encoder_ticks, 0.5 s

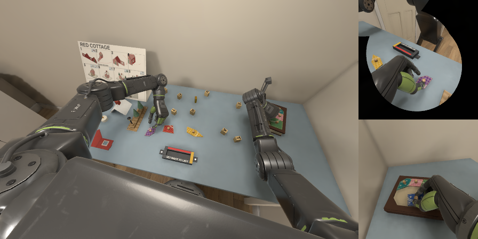R joints 43 6 -19 57 -34 -91 134, 640 -330 58, 57 -23 -79, -37 -93 1, 1, tips 15 34 124, 16 57 126, 7 44 65, -10 43 58, -21 41 52. L joints 67 33 -89 60 113 -109 -83, 380 253 55, -51 37 -78, 57 82 1, 11, tips 15 -28 124, 15 -65 125, 6 -44 74, -10 -40 66, -22 -39 60. Torso joints 451. Base. Camera 93 21 607, 53 16 -83, 28 -96 0
2533,2112,1829,2698,1662,1012,3573,1,15,34,124,16,57,126,7,44,65,-10,43,58,-21,41,52,2812,2422,1035,2728,3336,809,1104,11,15,-28,124,15,-65,125,6,-44,74,-10,-40,66,-22,-39,60,451,0,0,2048

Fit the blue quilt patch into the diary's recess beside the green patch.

2545,2103,1832,2668,1655,1008,3595,0,16,41,123,17,50,123,7,44,65,-10,43,57,-22,42,52,2811,2422,1035,2728,3337,809,1105,12,15,-28,124,15,-65,125,6,-44,73,-10,-41,65,-21,-39,60,451,0,0,2048
